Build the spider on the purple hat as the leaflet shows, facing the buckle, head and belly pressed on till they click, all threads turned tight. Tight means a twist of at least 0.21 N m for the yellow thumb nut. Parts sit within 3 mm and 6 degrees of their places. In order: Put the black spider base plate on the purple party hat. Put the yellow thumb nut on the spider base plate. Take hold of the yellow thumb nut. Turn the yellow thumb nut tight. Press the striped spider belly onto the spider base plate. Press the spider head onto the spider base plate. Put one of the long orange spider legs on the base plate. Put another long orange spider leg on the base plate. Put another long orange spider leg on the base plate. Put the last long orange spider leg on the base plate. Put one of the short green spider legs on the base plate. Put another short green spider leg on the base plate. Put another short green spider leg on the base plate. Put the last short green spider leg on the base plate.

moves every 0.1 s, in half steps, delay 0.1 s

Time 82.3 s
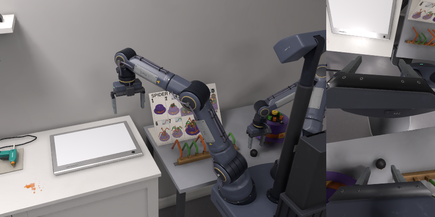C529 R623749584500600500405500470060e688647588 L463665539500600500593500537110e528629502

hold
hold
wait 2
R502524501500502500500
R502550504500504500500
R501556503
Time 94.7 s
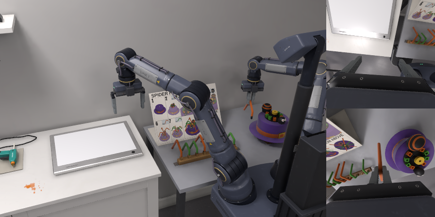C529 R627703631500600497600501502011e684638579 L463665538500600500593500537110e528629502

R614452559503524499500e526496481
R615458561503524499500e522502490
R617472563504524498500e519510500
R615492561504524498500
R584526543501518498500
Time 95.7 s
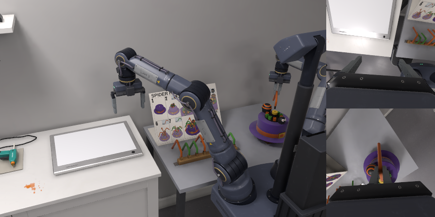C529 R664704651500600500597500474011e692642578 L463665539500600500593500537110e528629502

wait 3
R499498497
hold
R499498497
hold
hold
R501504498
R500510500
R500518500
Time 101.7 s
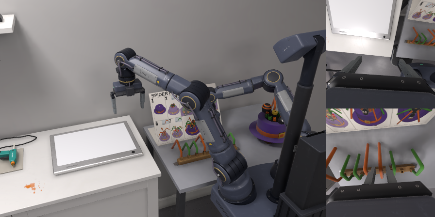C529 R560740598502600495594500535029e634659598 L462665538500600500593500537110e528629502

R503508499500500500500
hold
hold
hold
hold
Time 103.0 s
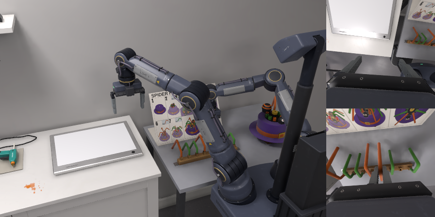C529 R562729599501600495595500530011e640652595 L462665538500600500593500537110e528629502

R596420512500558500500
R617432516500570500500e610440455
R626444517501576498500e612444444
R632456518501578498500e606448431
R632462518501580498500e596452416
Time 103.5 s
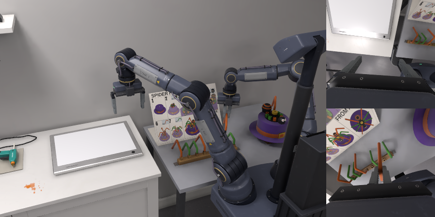C529 R590710602498600496596500471011e668636581 L463665538500600500593500537110e528629502

R632464518501580498500e581458407
R635462517501582498500e568464401
R632462518499580497500
R632464518499578497500
R632464518500578496500
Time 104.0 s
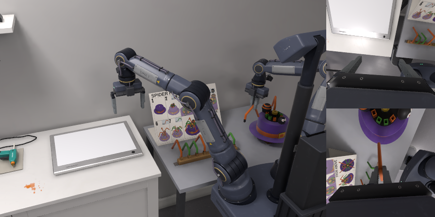C529 R626700607497600499550500414011e685626554 L463665538500600500593500537110e528629502

R635464517500580496500
R635466517501582498500
R637472519501582498500
R634490519499580497500
R623512517499574497500
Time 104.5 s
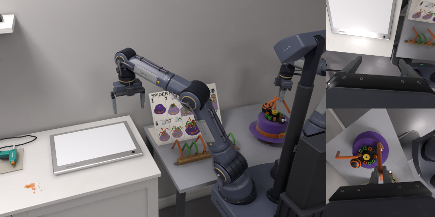C529 R661691612498600500478500403011e686624538 L463665538500600500593500537110e528629502

R591542512499554497500
R553562505499530497500
R523554500499514497500
R507534500
hold
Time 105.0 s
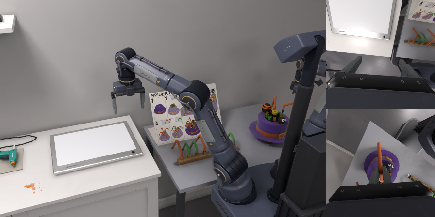C529 R678703614500600499445500417011e686624540 L463665539500600500593500537110e528629502

R501504498
hold
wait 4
R499500497
hold
hold
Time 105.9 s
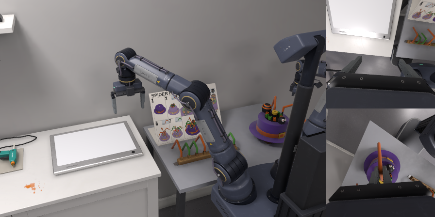C529 R678704614500600500445500416011e686624540 L463665538500600500593500537110e528629502

hold
R501504498
R501510498
R503516499
R504520498
R502528497
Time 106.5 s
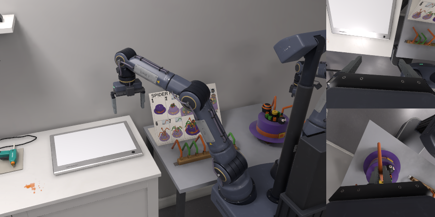C529 R678707614500600500445500416011e686624541 L463665539500600500593500537110e528629502

R499532497
R501520498
hold
R501500498
hold
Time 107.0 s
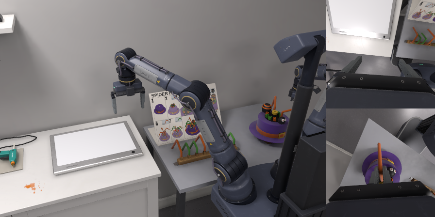C529 R678712614500600500445500416011e687624542 L463665539500600500593500537110e528629502

R501500498500500500515
hold
hold
hold
R501496498
R501482498
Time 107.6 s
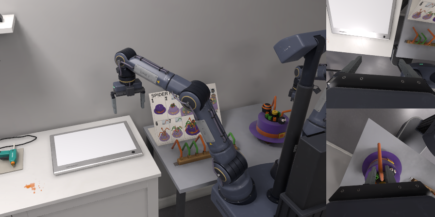C529 R678712614500600499445500416026e687624542 L463665539500600500593500537110e528629502

R497466498502498501500
R477466495502486501500
R451474491500472500503
R418490485500454500500
R385502481499436502500
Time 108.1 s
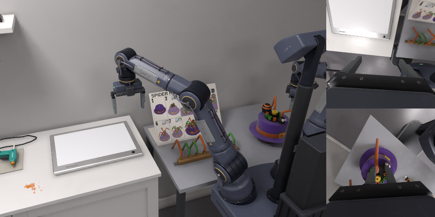C529 R667705613500600500463500407026e687624540 L463665539500600500593500537110e528629502

R368512477499426502500
R367518476501424503500
R365520475501424503500
R368520477500426504500
R364520477498422503500e473524596
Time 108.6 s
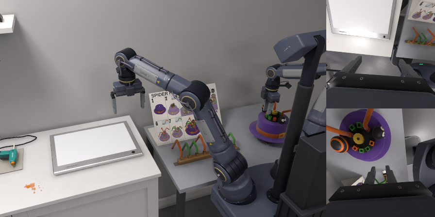C529 R631710607499600499532500405029e685627555 L463665538500600500593500537110e528629502

R364520477499422502500e459530604
R367522476499426502500e443534604
R365522475500426504500e426540598
R364522477498424503500
R368520477499426502500
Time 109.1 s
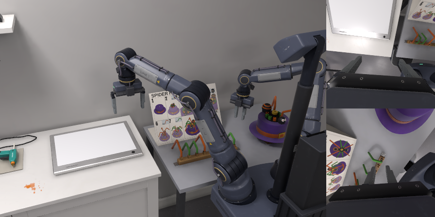C529 R594716601499600497587499450029e667637582 L463665539500600500593500537110e528629502

R368522477499424502500
R368524477499424502500e381562551
R374526479499428502500e381566537
R377530478499430502500e379568521
R405536483499446502500
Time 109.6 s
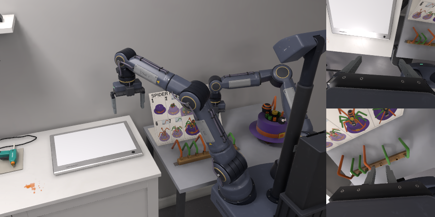C529 R558723596502600495598499517029e635653594 L462665538500600500593500537110e528629502

R436538489499462502500
R472530497501482503500
R494522501
R502512501
R504504500500500500500
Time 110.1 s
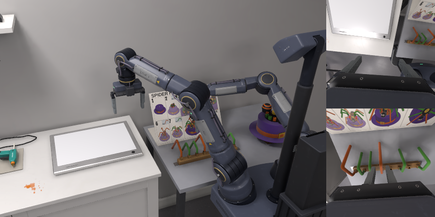C529 R549731594502600495594500535029e626660595 L463665538500600500593500537110e528629502

R503500499
hold
R503502499
R503520499
R504540500500502500500
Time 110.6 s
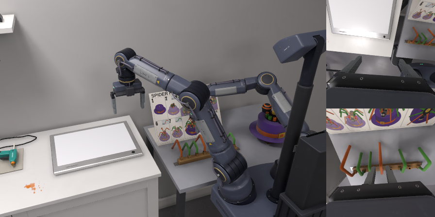C529 R549733594502600495594500535029e625660595 L463665538500600500593500537110e528629502

R504544498
R504540498500500500471
R503524499
hold
hold
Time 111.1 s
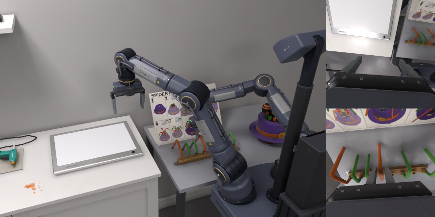C529 R549741594502600495594500534012e624663596 L462665538500600500593500537110e528629502

hold
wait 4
R504498498
hold
hold
R504474500e506496501
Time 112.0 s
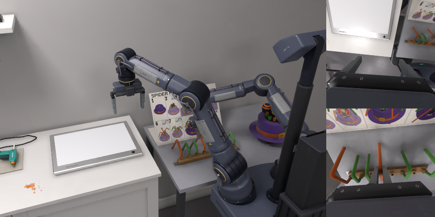C529 R549741594502600495594500534011e624663596 L462665538500600500593500537110e528629502

R508448502e511486497
R527430514500496500500e532474498
R551422527502490501500
R582428541502484501500
R604436552500478500500
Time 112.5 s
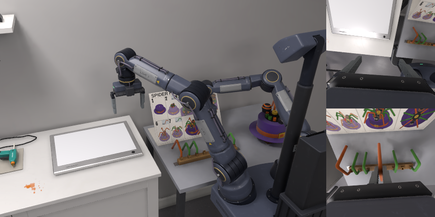C529 R560724600502600496591500541011e637655596 L462665538500600500593500537110e528629502

R614446559500476500500e603472505
R614454559502476501500e603478500
R618458561502476501500e601480492
R619460562503476499500e597482484
R619462562503476499500e588486479
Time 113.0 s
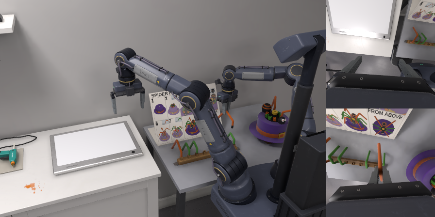C529 R591711616501600498580500560011e665648594 L463665538500600500593500537110e528629502

R621462563502476501500e584486474
R618464561502476501500e573490472
R616466560502474501500e566494473
R618468561500474500500e558498475
R616474560502476501500e551500478
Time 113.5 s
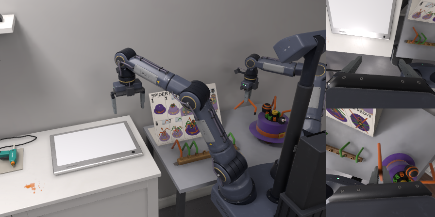C529 R623702633500600499563501577011e686645586 L463665538500600500593500537110e528629502

R591490547503482499500e537504485
R563506532503488499500e525508494
R534516517500492500500
R511518505
R501512498
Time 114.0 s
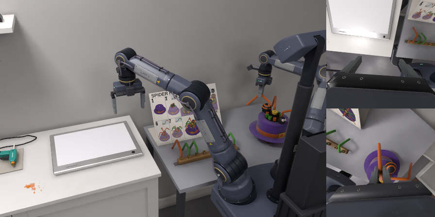C529 R638703641500600499555501584011e692647584 L463665539500600500593500537110e528629502

hold
hold
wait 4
R498500499
hold
R501498498
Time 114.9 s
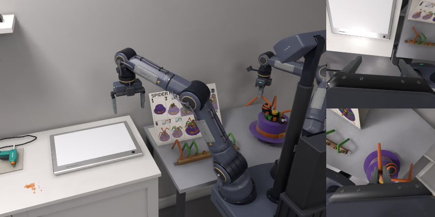C529 R637704641500600500555500584011e692647585 L463665539500600500593500537110e528629502

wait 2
R501504498
R501512498
R501518498
R501522498
R501526498
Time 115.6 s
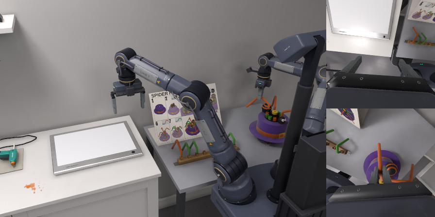C529 R637707641500600500555500584011e693647585 L463665539500600500593500537110e528629502

R501528498
R501520498
hold
hold
R503500499500500500515
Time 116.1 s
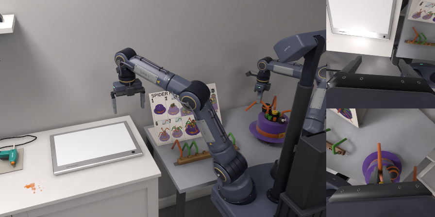C529 R637711641500600500554500584011e693648586 L463665538500600500593500537110e528629502

hold
hold
hold
hold
hold
R501496498
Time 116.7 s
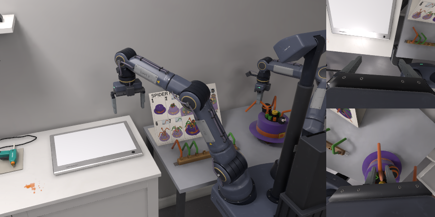C529 R638712641500600499555500584026e693648586 L463665539500600500593500537110e528629502

R501480498
R496464495
R474454484500504500500
R445454471500508500503e472490507
R412472455501514498500e457494516
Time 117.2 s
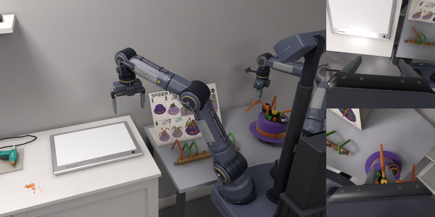C529 R632703638500600500557500582026e689646585 L463665538500600500593500537110e528629502

R388494442499518497500e442498525
R376508438498518499500e430502530
R376516438500518500500e424506531
R381522438500520500500e418512530
R381524438497520501500e412514525
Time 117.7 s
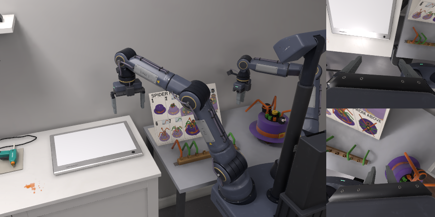C529 R600705623502600499570499571029e671647593 L463665538500600500593500537110e528629502

R379524437497518501500e404518523
R379524437500518500500e396520516
R382524439500518500500e394522508
R380526440499518502500e388526499
R381526441499520502500e387528489
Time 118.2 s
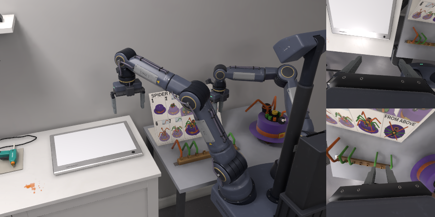C529 R566712606503600497582500558029e642652596 L462665538500600500593500537110e528629502

R382524439499520502500e385532481
R381526438499518502500e380538470
R380528440499518502500e377546459
R383532442500518500500
R386534444499518502500
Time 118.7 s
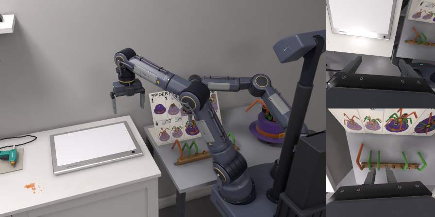C529 R533720590503600496591499542029e610663586 L462665538500600500593500537110e528629502

R409538453499514502500
R434540466499510502500
R467534485501506503500
R492524498
hold
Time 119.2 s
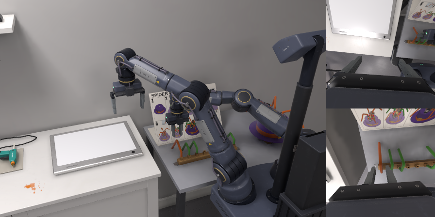C529 R518730583502600495594500535029e594674576 L462665538500600500593500537110e528629502

R502502501
hold
R503498499
hold
hold
R504498500
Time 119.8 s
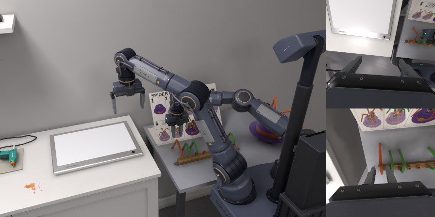C529 R518730583502600495594500535029e595674576 L462665538500600500593500537110e528629502

R506498501
hold
hold
hold
R501520494
R501542491
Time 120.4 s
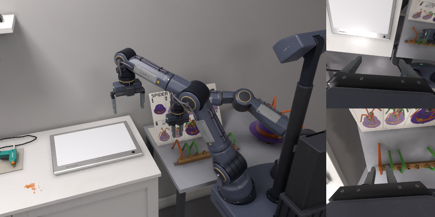C529 R518731583502600495594500535029e595674577 L462665538500600500593500537110e528629502

R501550494
R502542497500500500471
R504526498
hold
hold
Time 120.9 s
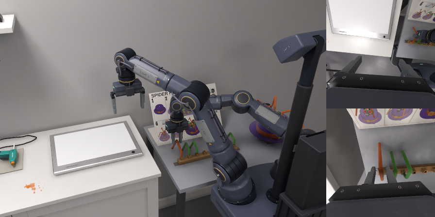C529 R518741582502600495594500535028e595677578 L462665538500600500593500537110e528629502

hold
hold
hold
hold
R502474501
R503448502500498500500e500490493
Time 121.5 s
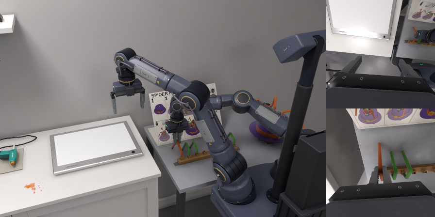C529 R518739582502600495594500535011e595676578 L462665538500600500593500537110e528629502

R518424504500490500500e513474501
R539414505500480500500
R572416509500464500500
R604426515500448500500
R624444520500438500500e614440559
